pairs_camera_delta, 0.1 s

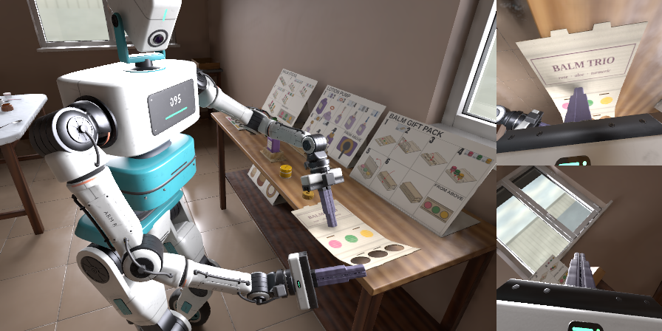R 275 259 751, 96 -22 -16, 21 98 -6, 1. L 267 183 974, 22 98 -2, 91 -20 36, 0. Base. Camera 628, 1 -89 -46

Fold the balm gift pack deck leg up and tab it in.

R: position x=-8 y=-31 z=+6 rotation rx=-15.2 ry=+3.0 rz=-6.0 grip=-1 | L: position x=-5 y=+9 z=+6 rotation rx=+0.8 ry=-0.4 rz=+1.2 | base forward=+0 left=+0 turn_left=+0.0
